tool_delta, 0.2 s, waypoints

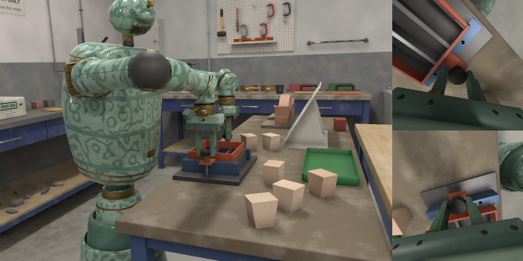R 23 273 1032, 1 100 0, -91 1 40, 34. L 110 275 1267, 1 100 0, -12 0 99, 34. Base. Camera 368, -1 19 98, 100 3 0

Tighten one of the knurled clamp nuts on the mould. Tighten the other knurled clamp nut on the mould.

R499498499499501554494 L498500500500500553494 B500500500
